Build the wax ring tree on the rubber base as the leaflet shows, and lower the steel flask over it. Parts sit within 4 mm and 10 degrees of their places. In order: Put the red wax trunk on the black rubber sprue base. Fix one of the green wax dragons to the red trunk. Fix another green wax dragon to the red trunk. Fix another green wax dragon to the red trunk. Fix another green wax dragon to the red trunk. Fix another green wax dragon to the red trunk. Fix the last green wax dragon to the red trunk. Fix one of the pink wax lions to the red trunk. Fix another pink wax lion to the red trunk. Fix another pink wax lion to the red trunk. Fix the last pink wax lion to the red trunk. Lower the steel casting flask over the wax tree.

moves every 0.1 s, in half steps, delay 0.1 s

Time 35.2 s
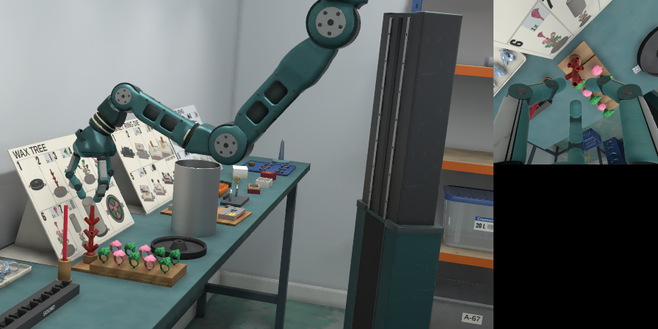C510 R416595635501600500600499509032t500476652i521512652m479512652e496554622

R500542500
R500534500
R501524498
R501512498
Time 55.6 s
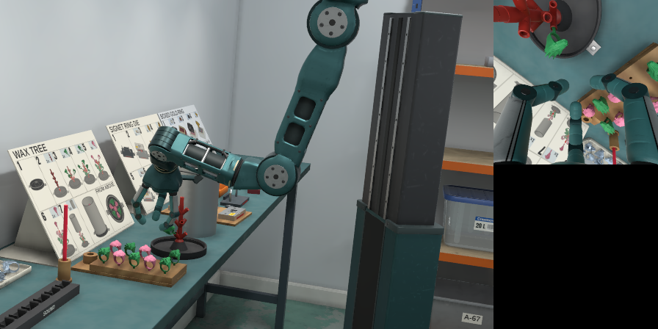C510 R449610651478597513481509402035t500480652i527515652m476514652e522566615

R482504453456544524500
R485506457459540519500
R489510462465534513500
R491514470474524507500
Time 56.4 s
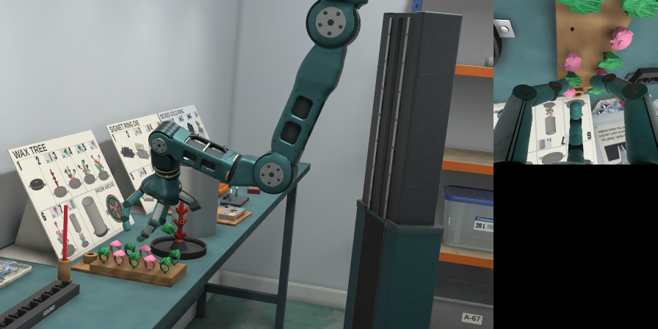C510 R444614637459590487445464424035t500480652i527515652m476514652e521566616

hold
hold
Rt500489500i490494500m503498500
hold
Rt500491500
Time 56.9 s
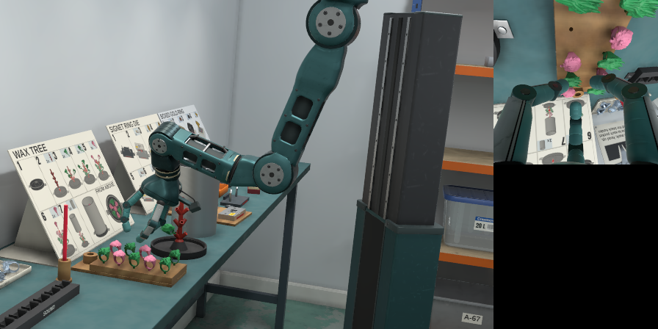C510 R444614637459590486445464425035t500478652i525515653m477513652e521566617

hold
hold
hold
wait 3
R497510498
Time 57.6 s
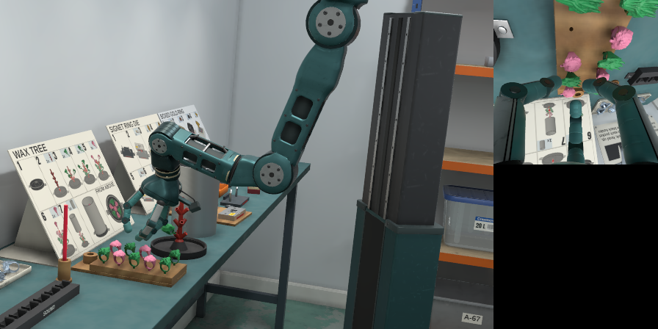C510 R444614637459590486445464425033t500469652i517510652m479512652e521566617

R492520495
R487526494
R486528496
R489526495
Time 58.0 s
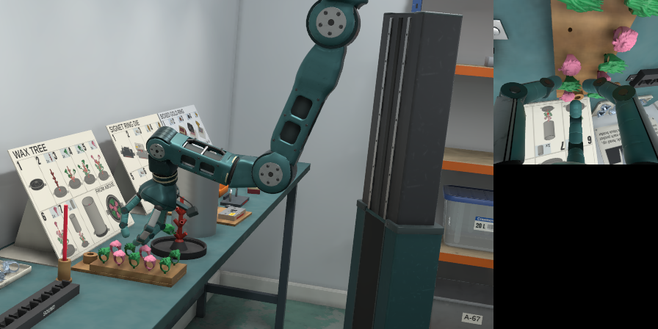C510 R442618636459590486445464425033t500469652i517510652m479512652e520566616

R490520496
R494512498
hold
hold
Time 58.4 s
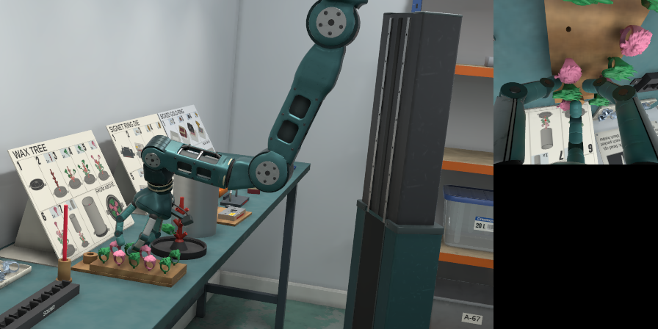C510 R440622635459590486445464425033t500469652i517510652m479512652e518565616

hold
Rt500505500i496498500m504498500
hold
Rt500505500i496497500
Rt500505500i495497500m504498500
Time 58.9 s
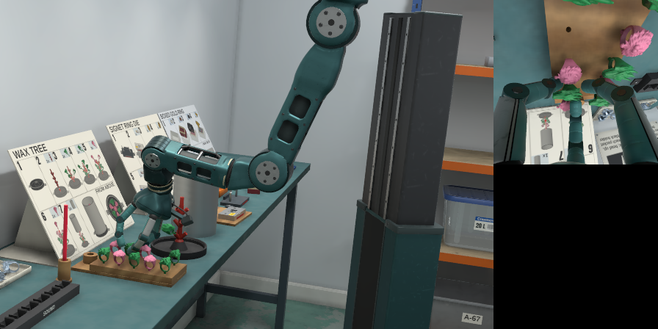C510 R440622635459590486445464425027t500473652i515508653m482511652e518565616

Rt500501500i498499499m501499500
Rt500502499i497498498m503498499
Rm503498498
R500498500
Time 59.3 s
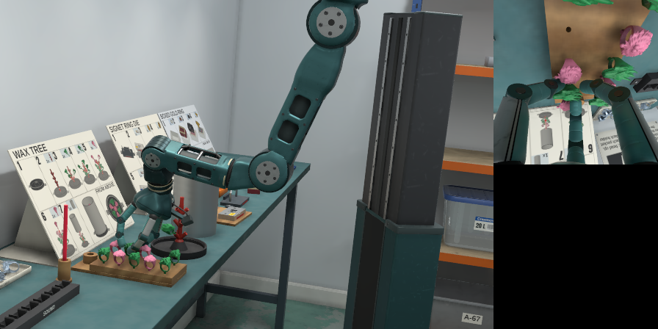C510 R440622635459590486445464425024t500474653i513508653m483510653e518565616

R500486500
R502474501
R503468507500498504500
R509466515496496510500
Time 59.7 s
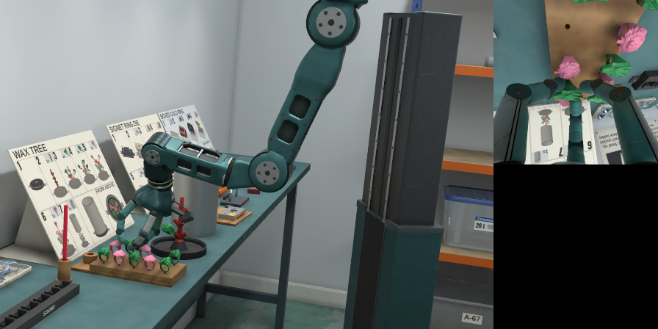C510 R440619635459590486445464424024t500474652i513508653m483510652e518565616

R527464532488488519500
R551464547481478530500
R579472555479476541500
R598482551480476546500
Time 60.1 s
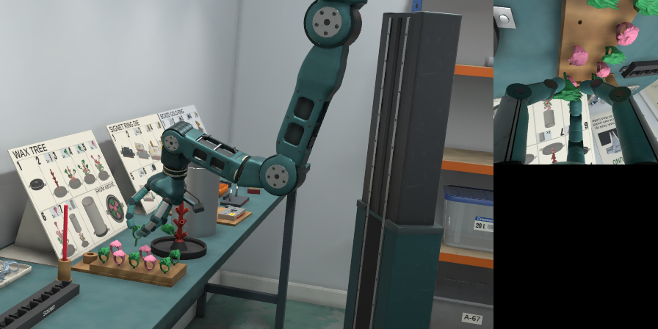C510 R445611641449582475458450424024t500474652i513508653m483510652e528568618

R603494547490480548500
R597506548504488545500
R586514550517496540500
R574518555527500536500
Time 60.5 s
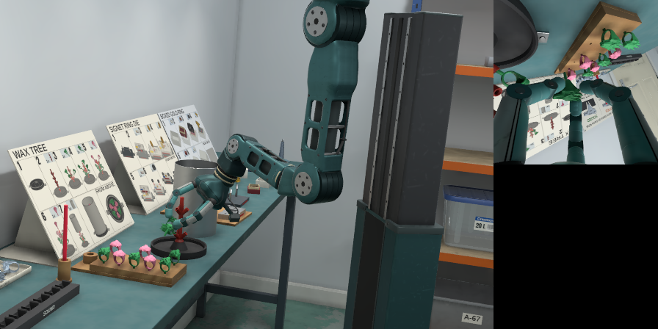C510 R466609653429558460490435424024t500474652i513508653m483510652e545569610

R562518556531508534500
R550516556531516529500
R535514546525518523500
R521512535519518519500
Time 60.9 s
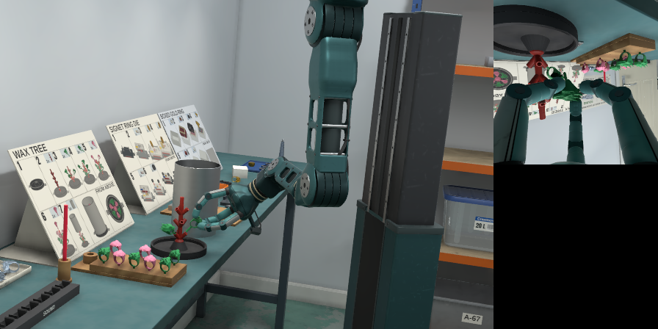C510 R480612666414544475501452412024t500474652i513508653m483510652e547569601

R503512521511512512500
R491514511504506505500
hold
R497504501
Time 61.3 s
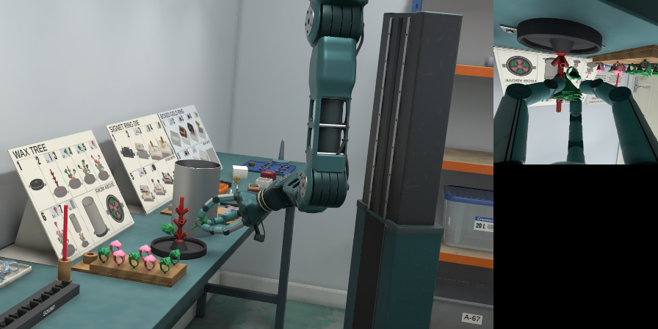C510 R481615671408537487497460409024t500474652i513508653m483510652e546569600

hold
hold
R496506500504498498500
R492512502508496498500
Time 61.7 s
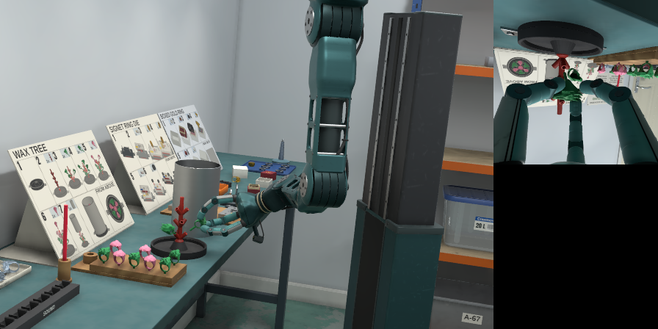C510 R481615671408537487497460408024t500474652i513508653m483510652e546569601

R489512502
R489512502503498502500
R492512502502498504500
R493510503500500504500
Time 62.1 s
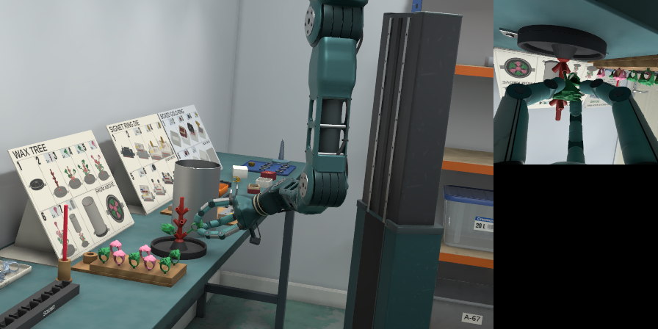C510 R479617672408538486499464407024t500474652i513508653m483510652e546569602

R494510501500500504500
R494508501
R496506502501500503500
hold
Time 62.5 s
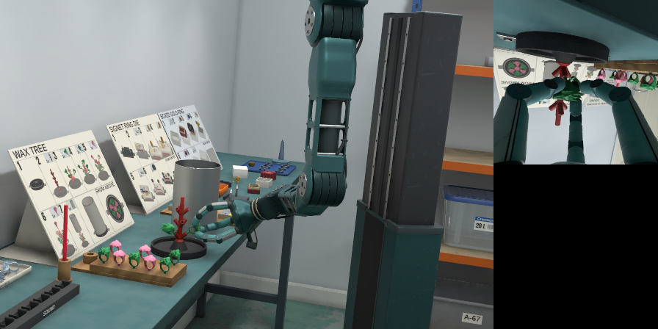C510 R477620672407535486501464407024t500474652i513508653m483510652e546569604

hold
hold
Rt500499500i501501500m499501500
hold
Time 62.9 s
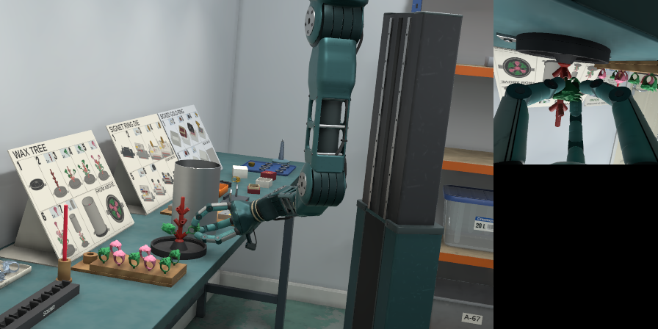C510 R477620672407534486501464407024t500474652i513508653m483510652e546569605

hold
Rt500499500i501501500m499501500
hold
hold
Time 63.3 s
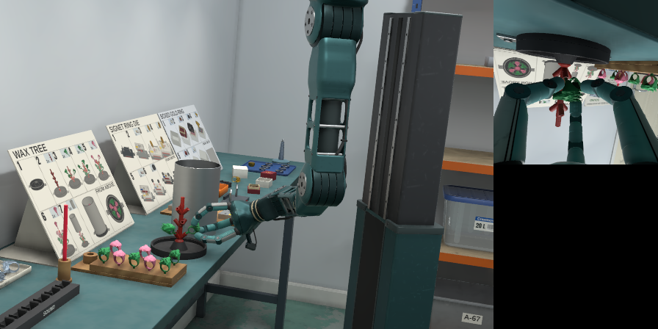C510 R477620672407534486501464407027t500473653i515508653m481511652e546569604

Rt500499500m499501500
Ri501501500
Rt500499500
Rt500499500m499501500
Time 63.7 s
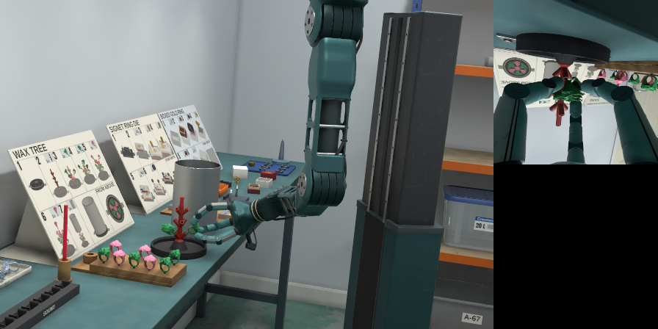C510 R477620672407534486501464407030t500472653i516509653m480512652e546569604

Rt500499500
Rt500499500i501501500m498501500
R503498499t500496500
R516494501
R531490503
R539486501498498499500
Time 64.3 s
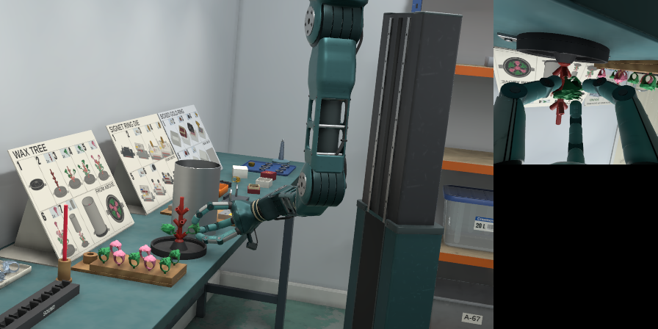C510 R480619673407534486501464407035t500468653i517510653m478513652e545569603

R541488495494498498500
R529500476482494498500
R510512452467486496500
R485512427455476488500
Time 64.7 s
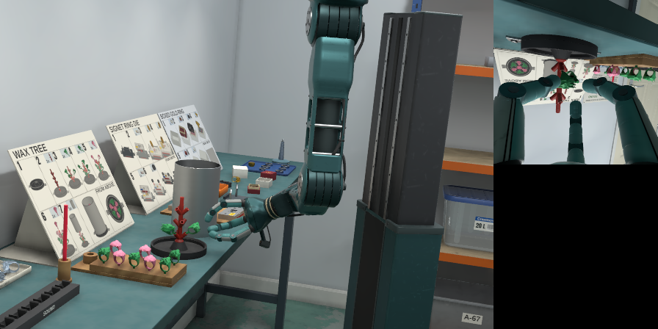C510 R487618669408534480503455411035t500467653i517510653m478513652e545569603

R464504411451466476500
R450490411464456463500
R442478423482448453500
R441472443499446450500
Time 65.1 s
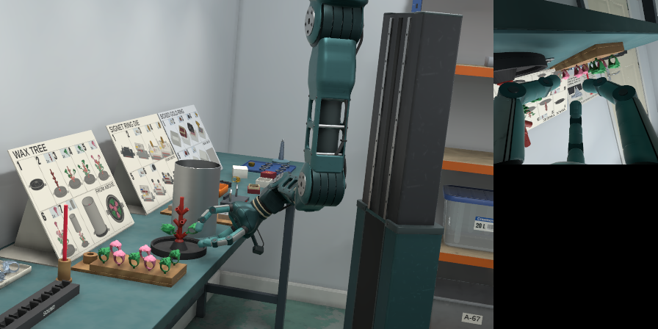C510 R481618651423539450511431429035t500467653i517510653m478513652e546569606

R442474461512446451500
R442480472520444451500
R443484478522446450500
R444488476520450446500
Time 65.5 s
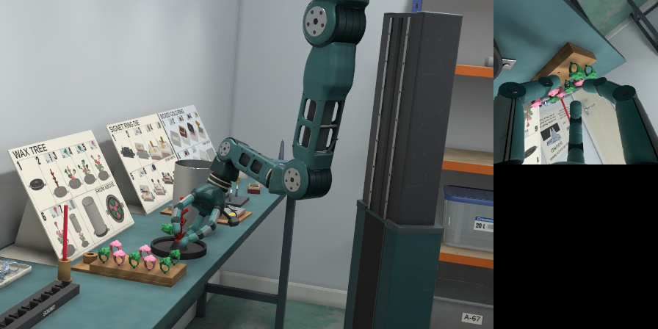C510 R469614640475568431513432428036t500467653i517510653m478513652e530568623

R447492471519454441500
R451492457518462438500
R457492441520472439500
R468500432522482450500
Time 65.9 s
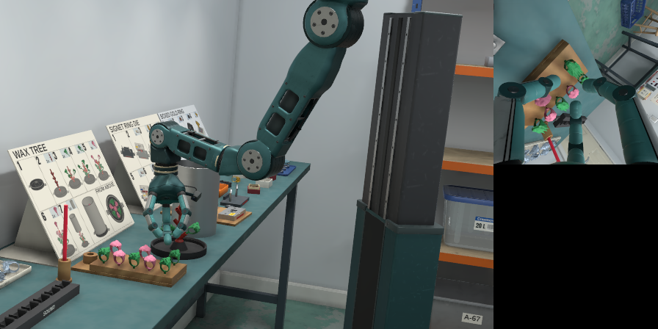C510 R460612632529576442508438422036t500467653i517510653m478513652e502557626

R479510429523492465500
R489516446517498480500
R499516468510500492500
R501510487
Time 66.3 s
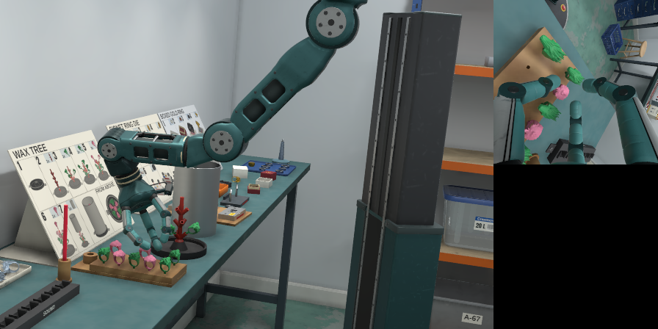C510 R456614619550574456499450414036t500467653i517510653m478513652e491551619

hold
hold
Rt500502500i505503500m507496500
hold
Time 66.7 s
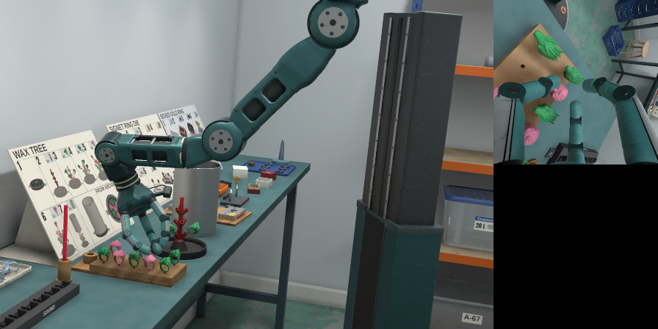C510 R456615619550575456499450413035t500467653i517510653m478513652e491551619

R501500498
hold
hold
hold
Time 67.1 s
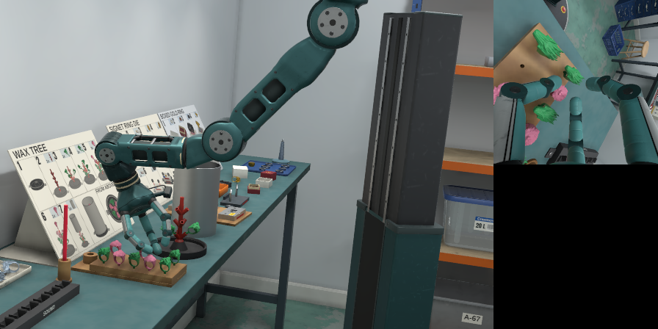C510 R456615618550575456499450413033t500469653i522513653m485509652e492551619

hold
hold
hold
R504508493503500499500
R509518489
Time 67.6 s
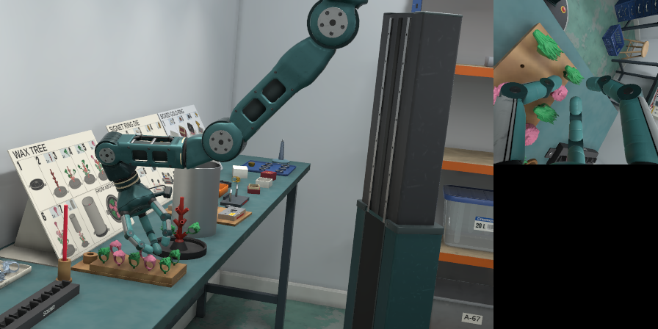C510 R456615618550575456499450413033t500469653i522513653m485509652e492551619

R513522487
R514522485
R513522487
R512518489
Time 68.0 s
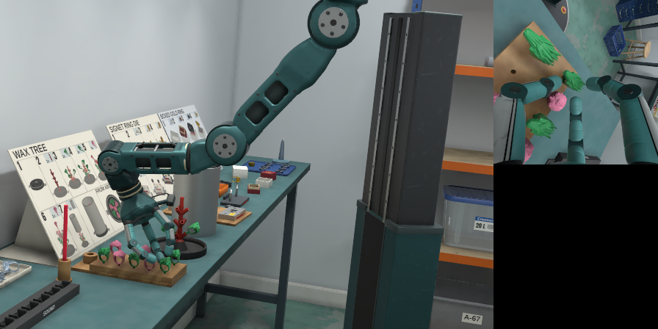C510 R459620615550575457499451413033t500469653i522513653m485509652e494553617

R508510495
R501502498
R500500500
hold
Rt500503500i497498500m502499500
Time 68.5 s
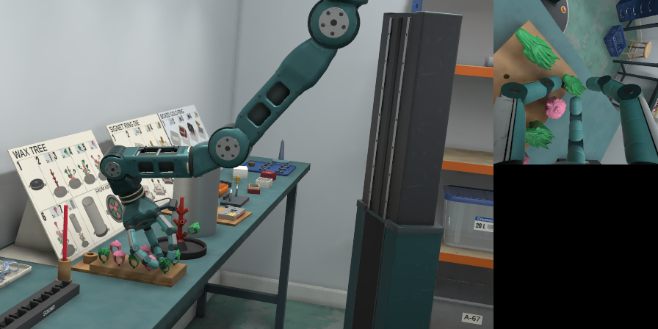C510 R461622614550575457499451413033t500469653i522513653m485509652e495554617

Rt500505500i495497500m504498500
Rt500505500
Rt500505500i495497500m504498500
Rt500505500i499499500m500500499
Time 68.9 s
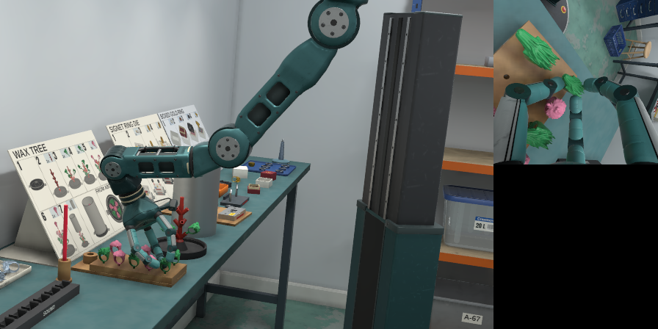C510 R461622614550575457499451413025t500474653i519511653m487507653e495554617

Rt500502499i496498498m503498498
Rm504498498
Ri496498498
R500498500
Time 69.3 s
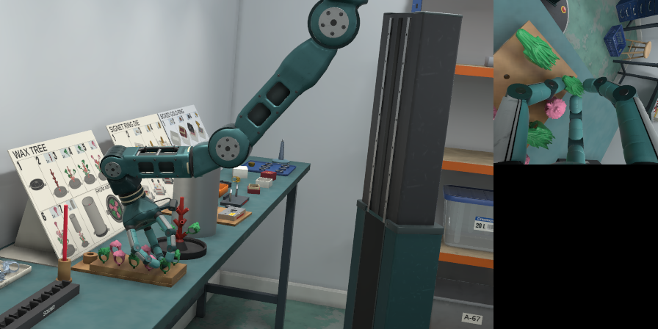C510 R461622614550575457499451413023t500475652i518510653m488507652e495554617

R500486500m503499499
R500472500
R500468504499492497500
R494468513499484494500
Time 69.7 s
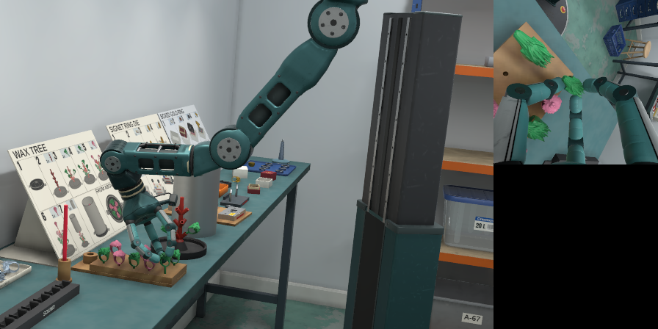C510 R461617615551575458500451413023t500475652i518510653m488507652e496554617

R482460536501472491500
R471452560504468490500
R459452583510494495500
R453462596519526503500
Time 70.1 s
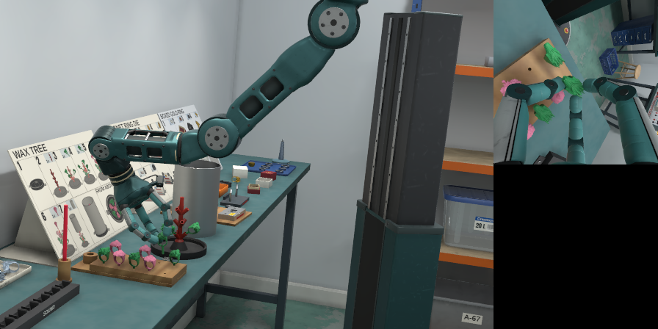C510 R456609624561573469512452413023t500475652i518510653m488507652e489549618

R457478589524550511500
R465496573524564515500
R470506562521568518500
R473510554520570517500i496499499
